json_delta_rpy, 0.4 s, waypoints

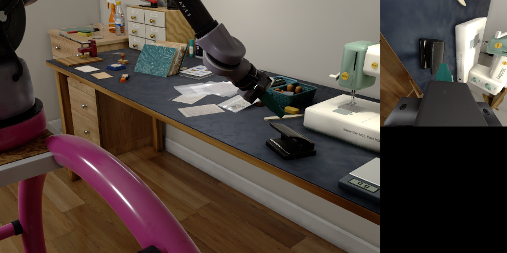R 191 -814 123, -24 -66 -71, -24 -67 71, 0. Camera -449 32 510, 71 -59 -38, -64 -77 0

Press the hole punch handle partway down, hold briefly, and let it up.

{"arm": {"position": {"x": 0.1, "y": -7.5, "z": -33.2}, "rotation": {"roll": 0.1, "pitch": 0.0, "yaw": -0.5}}}
